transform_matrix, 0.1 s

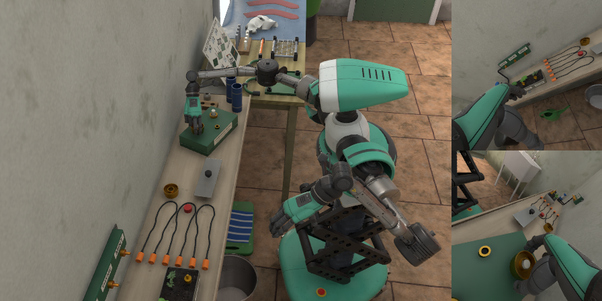R 587 -362 90, 2 1 -100, 4 100 1, 68, tips 15 5 124, 24 88 126, 7 88 126, -10 40 66, -21 39 59. L 351 429 335, 0 0 -100, -100 1 0, 96, tips 15 12 123, 21 -106 124, 4 -106 125, -13 -107 122, -28 -104 102. Base. Camera 607 1194 1316, -7 -75 -66, -99 11 -2
right matrix: -0.999 0.040 0.023 0.587 0.040 0.999 0.008 -0.362 -0.023 0.009 -1.000 0.090; gripper: 0.068; thumb: 0.015 0.005 0.124; index: 0.024 0.088 0.126; middle: 0.007 0.088 0.126; ring: -0.010 0.040 0.066; little: -0.021 0.039 0.059
left matrix: -0.006 -1.000 -0.004 0.351 -1.000 0.006 0.000 0.429 0.000 0.004 -1.000 0.335; gripper: 0.096; thumb: 0.015 0.012 0.123; index: 0.021 -0.106 0.124; middle: 0.004 -0.106 0.125; ring: -0.013 -0.107 0.122; little: -0.028 -0.104 0.102
base: 0.000 0.000 0.000

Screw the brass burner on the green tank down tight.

right matrix: -0.981 -0.195 0.011 0.586 -0.195 0.981 0.006 -0.362 -0.011 0.004 -1.000 0.089; thumb: 0.015 0.004 0.124; index: 0.024 0.089 0.125
left matrix: -0.006 -1.000 -0.004 0.351 -1.000 0.006 -0.001 0.429 0.001 0.004 -1.000 0.335
